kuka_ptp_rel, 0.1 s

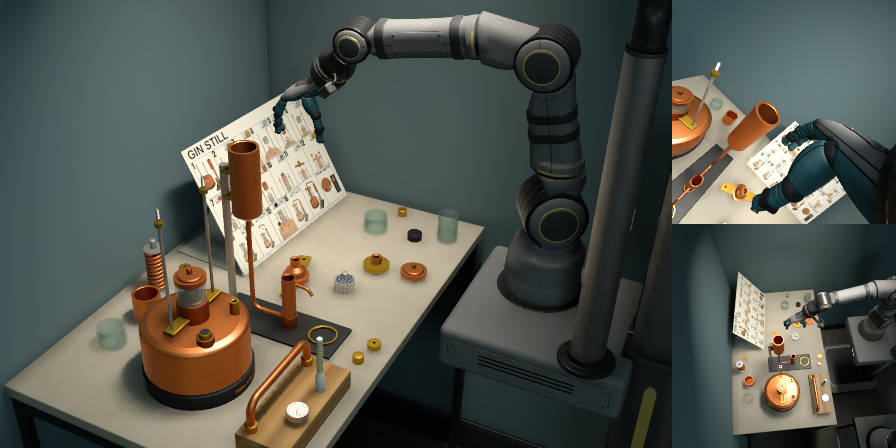R joints -28 1 -23 98 -5 44 10, 516 44 1155, 0 1 -100, 100 -4 0, 72, tips 13 -3 105, 18 82 105, 3 82 105. Torso joints 576. Base. Camera -203 1271 1841, 40 -75 -53, -89 -46 0

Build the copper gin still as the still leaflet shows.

PTP_REL {A1 2.19, A2 0.42, A3 -1.57, A4 1.02, A5 3.15, A6 -1.37, A7 -4.59}
GRIP(72.5)
